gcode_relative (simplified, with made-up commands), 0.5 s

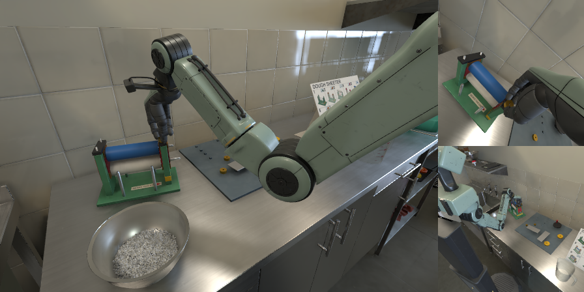R 711 20 193, 0 0 -100, 93 -36 0, 16, tips 17 37 148, 27 72 150, 5 73 149, -16 68 145. Base. Camera 209 378 448, 55 -71 -45, -79 -61 -2

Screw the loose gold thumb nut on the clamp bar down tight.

G91 G1 X2.1 Y-0.8 Z0.1 A-0.1 B0.0 C-38.5 S1.2
M100 (thumb) 0.2 -1.2 0.3
M100 (index) -0.1 1.0 1.0
